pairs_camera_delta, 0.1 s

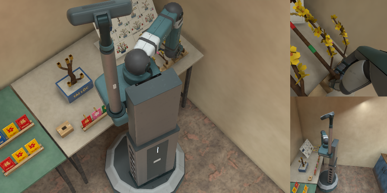R 189 -255 2555, -6 43 90, 59 -71 38, 7, tips 15 33 124, 21 57 126, 4 53 125. Base. Camera 2172, -1 -48 -88

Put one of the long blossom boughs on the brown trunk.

position x=+0 y=-3 z=-6 rotation rx=+0.0 ry=+0.1 rz=+0.0 grip=-7 thumb thumb_x=+1 thumb_y=+12 thumb_z=-4 index index_x=-1 index_y=-10 index_z=-3 middle middle_x=+0 middle_y=-1 middle_z=-1 | base forward=+0 left=+0 turn_left=+0.0
